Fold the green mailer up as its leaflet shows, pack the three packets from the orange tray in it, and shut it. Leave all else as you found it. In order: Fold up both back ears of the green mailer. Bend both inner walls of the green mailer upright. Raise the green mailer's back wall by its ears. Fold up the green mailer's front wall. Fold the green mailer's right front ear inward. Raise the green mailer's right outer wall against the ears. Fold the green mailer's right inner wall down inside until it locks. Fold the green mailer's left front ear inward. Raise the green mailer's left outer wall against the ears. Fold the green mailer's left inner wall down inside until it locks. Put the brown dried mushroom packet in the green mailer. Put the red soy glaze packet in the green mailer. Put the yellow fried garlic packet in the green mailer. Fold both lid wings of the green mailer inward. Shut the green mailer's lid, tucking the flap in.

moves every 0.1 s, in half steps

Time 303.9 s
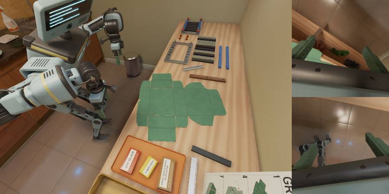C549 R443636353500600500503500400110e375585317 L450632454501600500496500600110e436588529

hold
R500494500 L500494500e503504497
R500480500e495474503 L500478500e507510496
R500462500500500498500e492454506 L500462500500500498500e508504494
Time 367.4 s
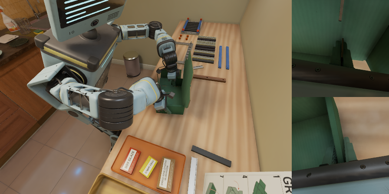C549 R527667367550587495488501401018e478578307 L542669423520598496522500598002e512606499

hold
hold
R505520495
R505526495
R505532495
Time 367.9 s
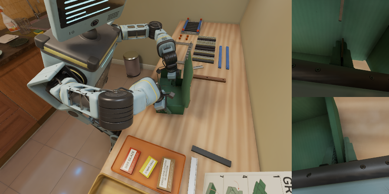C549 R527667367550587495488501401018e478579307 L542669423520598496522500598002e512606499

R505534495
R506534493
R506536493497502495500
R506536491497502495482
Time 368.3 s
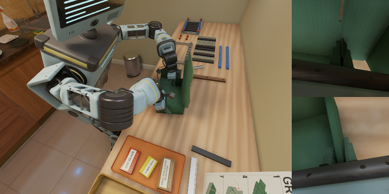C549 R526668367549587495488501401018e478579307 L542669423520598496522500598002e512606499

R507536487
R507534487
hold
R508538494
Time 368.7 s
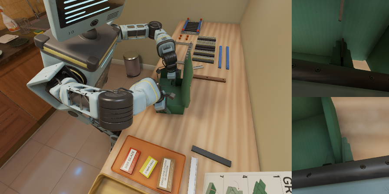C549 R526668366547588493487500401009e478579307 L541669423520598496522500598002e512606499

hold
hold
hold
R508538494500500492510
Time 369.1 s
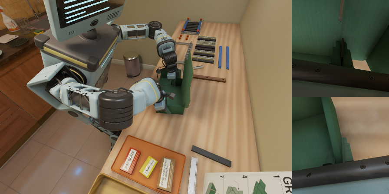C549 R526668366547588493487499401010e478579307 L541669423520598496522500598002e512606499

R508538494500500492504
R508534494
R508532492
hold
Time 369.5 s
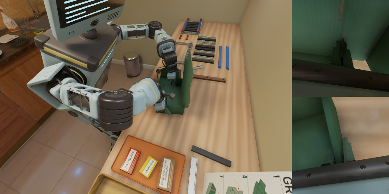C549 R526668366548588495487501401013e478579307 L541669423520598496522500598002e512606499

R508534492
R508538492
hold
hold
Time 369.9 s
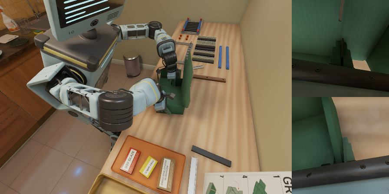C549 R526668366548588495487501401013e478579307 L541669423520598496522500598002e512606499

hold
R508530494 L498534501
R509524498 L500526502
R509522498 L498518501
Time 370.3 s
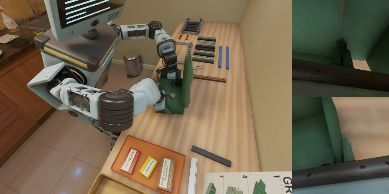C549 R526668366547588495488501401013e478579307 L541669423520598496522500598002e512606500

R509522498496500491487 L498512501500502502524
L500510502
R507524498498500493500
hold
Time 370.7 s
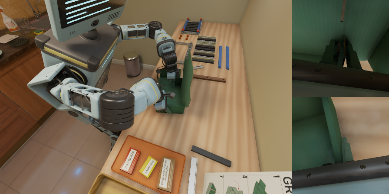C549 R527668367548587494488500401009e478579307 L541669423520598495522500597026e511606500

L501504502
L495468505
L486424505
L477404502
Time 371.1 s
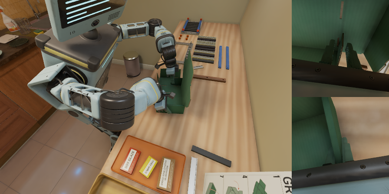C549 R527668367548587494488500401009e478579307 L539658424520598495522501597026e511602502

L468414504501498502500
L462442505501494502500
L453468505501490502500
L447482505501488504500e497482505
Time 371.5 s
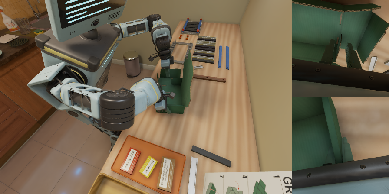C549 R527668367548587494488500401009e478579307 L529647426519598497517500599026e511596504

L442488508501488504474
L434506519501492504500
L427526529501496504500
L426538533501500504500
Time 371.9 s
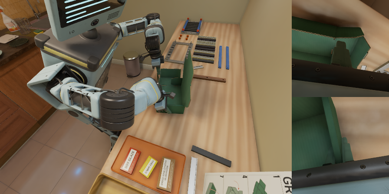C549 R527668367548588494488500401009e478579308 L514649430517599498512500599000e509595507

L433544531501500506500
L452556521
L473568510e496532507
L491572502
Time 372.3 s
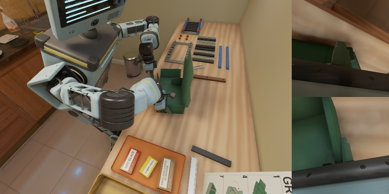C549 R527668367548588494488500401009e478579308 L505659434515599498512500599000e507601511

L500568498
L505544497
L504518499
hold
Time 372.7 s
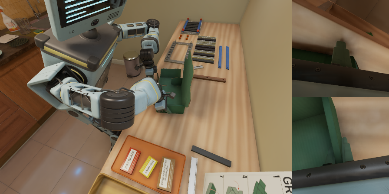C549 R527668367548588494488500401009e478579308 L505669434514599498512500599000e507606511

hold
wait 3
L505502497
hold
hold
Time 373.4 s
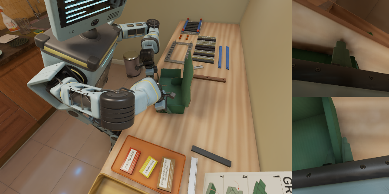C549 R527668367548588494488500401009e478579308 L505669434514599498512500599000e507607511

hold
L524502518
L550500533
L566498526
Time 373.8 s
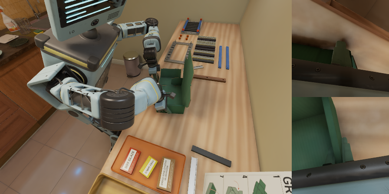C549 R527668367548588494488500401009e478579308 L512669438514599498512500599000e505606515

L568494507
L566490481
L561490463
L546492446e527490447
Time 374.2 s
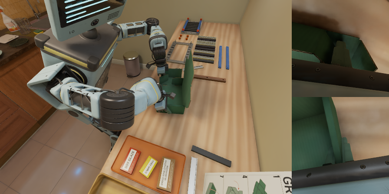C549 R527668367548588494487500401009e478579308 L525667434514599498512500599000e507605512

L530494435
L505498431
L486504433
L469512443
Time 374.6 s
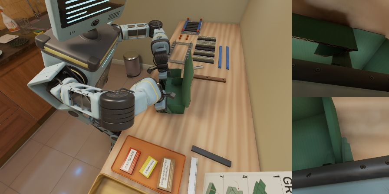C549 R527668367548588494488500401009e478579307 L524666420514599498512500599000e512604499

L463514458
L475510477
L492506492
hold
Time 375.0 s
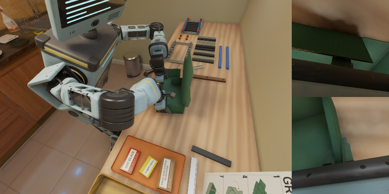C549 R527668367548588495489500401009e478579307 L520668415514599498512500599000e513606493

L500502500
L500494500500502502540
L502458500497502503540
L506420501492502506540
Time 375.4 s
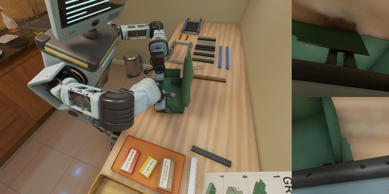C549 R527668367548588495489500401009e478579307 L520662415513599496513502599020e513604494

L513416514488502507540
L520434528485500509540
L526452537484500508540
L527464542484502508540
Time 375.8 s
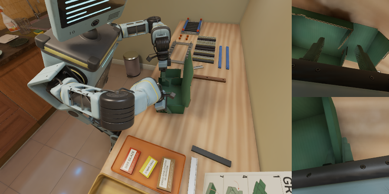C549 R527668367548588494488500401009e478579307 L524648422507599485513514598078e510599504

L528472544484502508539
L528476544484500508500e471498559
L527484542486500507500e473500551
L528492538488500507500e475504543
